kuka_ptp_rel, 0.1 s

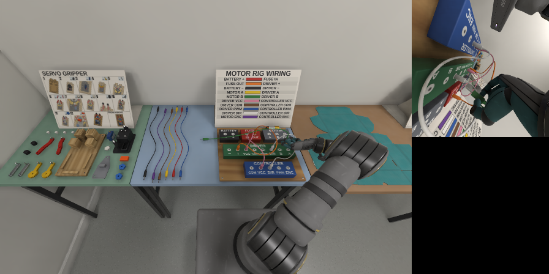R joints 48 54 -5 83 -114 -99 -34, 465 -191 118, 83 42 -36, -41 91 11, 0, tips 17 32 90, 15 51 91, 5 38 53. Torso joints 557. Base. Head 0 52. Camera 15 158 703, 62 0 -79, 0 -100 0

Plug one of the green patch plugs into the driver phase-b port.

PTP_REL {A1 0.19, A2 0.50, A3 0.14, A4 0.94, A5 0.06, A6 1.44, A7 -4.44}
